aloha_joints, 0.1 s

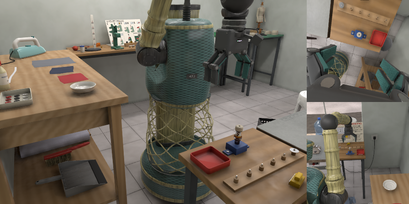R joints 157 -11 7 95 7 -61 -12, 734 -66 218, 0 -1 -100, 33 -95 1, 112. Torso joints 405. Base. Camera 1363 -382 420, -92 13 -38, 15 99 -1
[2.746, -0.187, 0.125, 1.659, 0.127, -1.071, -0.206, 1.00, 0.405, 0.000, 0.000, 0.000]

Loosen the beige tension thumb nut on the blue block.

[2.728, -0.174, 0.181, 1.630, 0.092, -1.074, -0.158, 1.00, 0.405, 0.000, 0.000, 0.000]
